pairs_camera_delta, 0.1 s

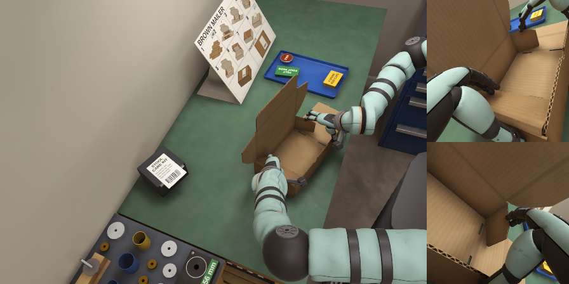R 354 -30 1127, 11 48 87, -61 -66 44, 81, tips 13 -25 94, 17 107 93, 3 106 95. L 207 96 1058, 41 41 82, 19 84 -51, 75, tips 12 6 104, 17 -81 106, 4 -82 105. Base. Camera 996, -13 -58 -81

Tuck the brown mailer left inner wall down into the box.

R: position x=+1 y=+3 z=+5 rotation rx=-1.2 ry=+1.0 rz=-0.4 thumb thumb_x=+0 thumb_y=-1 thumb_z=-1 index index_x=+1 index_y=-5 index_z=+3 middle middle_x=+1 middle_y=-2 middle_z=+1 | L: position x=-1 y=+0 z=+2 rotation rx=-0.2 ry=-0.2 rz=-0.2 grip=+2 thumb thumb_x=+3 thumb_y=+1 thumb_z=+0 index index_x=+0 index_y=+0 index_z=+0 middle middle_x=-1 middle_y=-1 middle_z=+0 | base forward=+0 left=+0 turn_left=+0.0
